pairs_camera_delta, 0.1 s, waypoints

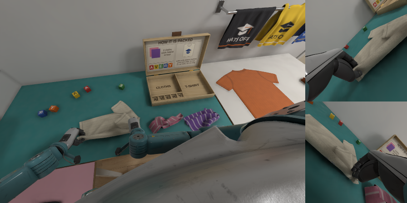R -99 149 630, -5 42 91, -23 -89 40, 0, tips 12 45 122, 21 55 125, 5 57 126. L -370 193 605, -2 41 91, 13 91 -41, 1, tips 18 -40 123, 20 -57 125, 4 -55 124. Base. Head -26 56. Camera 1425, 0 -56 -83

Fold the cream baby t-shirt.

R: position x=+2 y=+14 z=+1 rotation rx=-0.1 ry=-0.1 rz=-0.2 thumb thumb_x=+9 thumb_y=+33 thumb_z=-19 index index_x=-2 index_y=-24 index_z=-13 middle middle_x=+0 middle_y=-15 middle_z=-8 | L: position x=+2 y=+13 z=-1 rotation rx=+0.2 ry=-0.2 rz=-0.5 grip=-1 thumb thumb_x=-1 thumb_y=-12 thumb_z=-4 index index_x=+0 index_y=+11 index_z=-4 middle middle_x=+0 middle_y=+2 middle_z=-1 | base forward=+0 left=+0 turn_left=+0.0 | head pan=+0.1 tilt=+0.0
